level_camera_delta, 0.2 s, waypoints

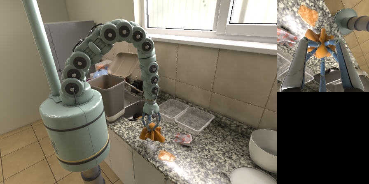R 49 661 797, 0 100 1, -66 -1 75, 16, tips 0 -12 190, 9 -3 191, 7 9 191, -12 16 189, -17 -6 189. Camera 790, -2 45 89, 100 5 0

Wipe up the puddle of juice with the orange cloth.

R500500500499500500525t500533483i455514471m472462471r525465478l540513478
